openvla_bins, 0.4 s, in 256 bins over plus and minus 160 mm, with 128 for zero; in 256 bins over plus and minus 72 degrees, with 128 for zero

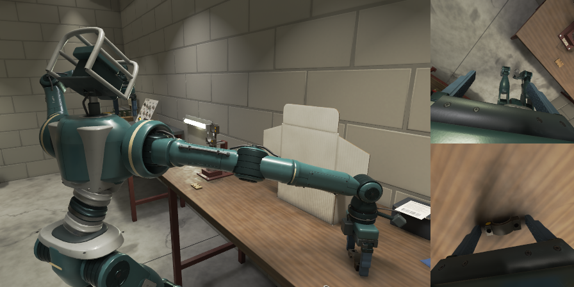R 393 318 741, 2 97 24, -16 24 -96, 94. L -444 -153 1325, 2 97 25, 88 10 -46, 110. Base. Camera 516, -2 -97 -25

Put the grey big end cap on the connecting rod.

128 129 128 128 128 129 131 128 128 128 128 128 128 255 128 128 128
